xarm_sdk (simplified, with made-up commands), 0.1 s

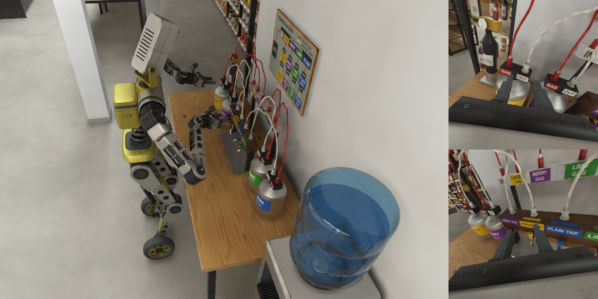R 421 -14 251, 81 51 -29, 53 -85 -1, 40. L 434 365 261, 93 21 -29, 22 -98 0, 40. Base. Camera 65 -1419 1321, 19 72 -67, 97 -22 4
right.set_servo_cartesian([421.1, -13.9, 251.3, -178.5, -73.1, 30.6])
right.set_gripper_position(313)
left.set_servo_cartesian([433.7, 364.5, 260.7, 179.8, -73.1, 12.8])
left.set_gripper_position(313)
base.move(0.0, 0.0, 0.0)

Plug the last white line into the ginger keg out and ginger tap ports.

finish()
